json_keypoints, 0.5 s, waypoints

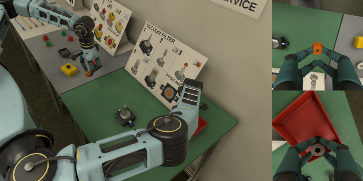R 601 -223 50, 0 0 -100, -59 -81 0, 8, tips 19 -11 130, 19 12 130, -19 15 130, -19 -15 131. L 446 213 161, 0 0 -100, -5 100 0, 17, tips 19 16 130, 19 -17 131, -19 -5 127, -19 6 127. Base. Camera 105 -465 762, 48 52 -71, 75 -66 2
{"right": {"points": [600.6, -223.0, 170.2, 608.9, -211.6, 50.2, 592.7, -233.9, 50.2], "thumb": [19.2, -11.2, 130.3], "index": [18.6, 12.5, 129.8], "middle": [-18.6, 15.4, 130.3], "ring": [-18.6, -15.4, 130.8]}, "left": {"points": [445.9, 213.1, 281.3, 445.5, 231.5, 161.3, 447.3, 194.6, 161.4], "thumb": [18.9, 16.5, 130.3], "index": [18.6, -16.7, 130.7], "middle": [-18.6, -5.1, 126.7], "ring": [-18.6, 5.6, 126.5]}, "base": [0.0, 0.0, 0.000]}

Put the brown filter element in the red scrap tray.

{"right": {"points": [600.0, -222.9, 167.8, 616.0, -201.3, 47.9, 585.0, -244.0, 47.7], "thumb": [18.3, -25.2, 130.7], "index": [18.6, 26.1, 130.5], "middle": [-18.6, 28.3, 130.5], "ring": [-18.6, -26.8, 131.0]}, "left": {"points": [445.8, 213.3, 281.5, 445.6, 224.2, 161.4, 446.7, 202.0, 161.5], "thumb": [17.9, -2.5, 122.3], "index": [20.6, 13.3, 113.7], "middle": [-18.6, 11.1, 117.6], "ring": [-18.6, -10.5, 117.5]}, "base": [0.0, -0.1, 0.000]}
